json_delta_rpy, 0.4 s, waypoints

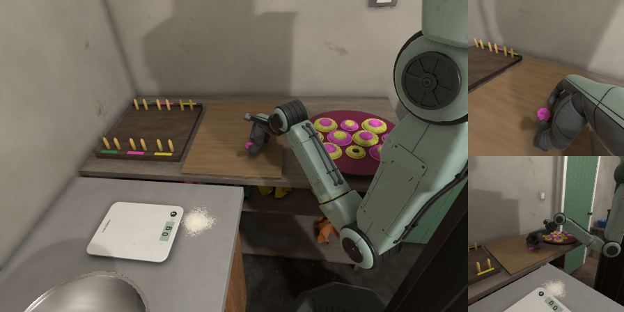R 435 -351 22, 43 6 -90, 15 -99 0, 26, tips 22 25 129, 22 87 130, 8 53 89, -13 48 80. Base. Camera 251 389 642, 24 -72 -66, -97 -25 -8

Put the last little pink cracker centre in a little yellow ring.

{"arm": {"position": {"x": -0.9, "y": 0.0, "z": 10.4}, "rotation": {"roll": -2.2, "pitch": 16.1, "yaw": 0.1}, "thumb": {"thumb_x": 0.0, "thumb_y": -0.4, "thumb_z": -0.1}, "index": {"index_x": 0.1, "index_y": 0.6, "index_z": -0.1}, "middle": {"middle_x": 0.0, "middle_y": 0.0, "middle_z": -0.8}, "ring": {"ring_x": 0.0, "ring_y": 0.0, "ring_z": 0.1}}, "base": {"forward": 0.0, "left": 0.1, "turn_left": 0.0}}
